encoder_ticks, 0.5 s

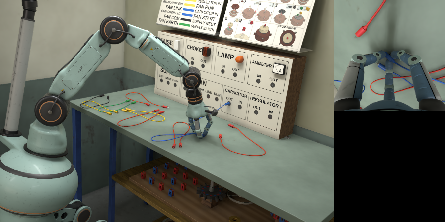R joints 38 21 95 16 41 159, 454 -333 17, 23 -11 -97, -87 43 -25, 13, tips 0 -17 146, 11 6 147, -12 7 147. Torso joints 101. Base. Camera -693 -1259 630, 67 66 -34, 72 -69 7
2482,2281,3126,2229,2518,3858,13,0,-17,146,11,6,147,-12,7,147,101,0,0,2048

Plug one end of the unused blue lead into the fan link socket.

2484,2274,3119,2226,2534,3861,0,0,-10,143,1,0,141,-2,1,141,101,0,0,2048
